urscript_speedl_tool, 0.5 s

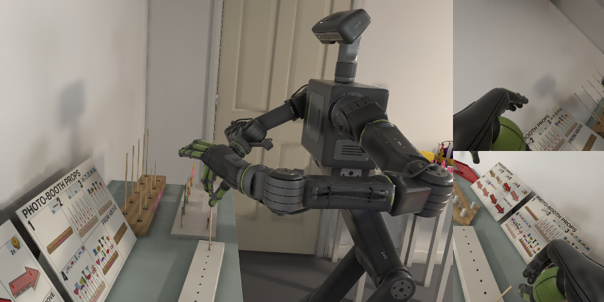R -3 398 1080, -13 97 -20, -83 -22 -51, 7, tips 14 32 124, 16 57 126, 4 50 122, -10 40 66, -22 38 59. L -31 264 810, -57 62 54, 45 79 -42, 96, tips 15 12 123, 21 -106 124, 4 -106 125, -13 -107 122, -28 -104 102. Base. Camera 1371, 2 24 97, 100 -8 0

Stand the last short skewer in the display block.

speedl(in_tool([0.002, 0.003, 0.032, 0.00, 0.00, 0.00]), a=5) # right
rq_move(236) # right
set_thumb([0.000, 0.000, 0.000]) # right
set_index([0.000, 0.000, 0.000]) # right
set_middle([0.000, 0.000, 0.000]) # right
set_ring([0.000, 0.000, 0.000]) # right
set_little([0.000, 0.000, 0.000]) # right
speedl(in_tool([0.000, 0.000, 0.000, 0.00, 0.00, 0.00]), a=5) # left
rq_move(0) # left
set_thumb([0.000, 0.000, 0.000]) # left
set_index([0.000, 0.000, 0.000]) # left
set_middle([0.000, 0.000, 0.000]) # left
set_ring([0.000, 0.000, 0.000]) # left
set_little([0.000, 0.000, 0.000]) # left
set_base([0.000, 0.000, 0.000])
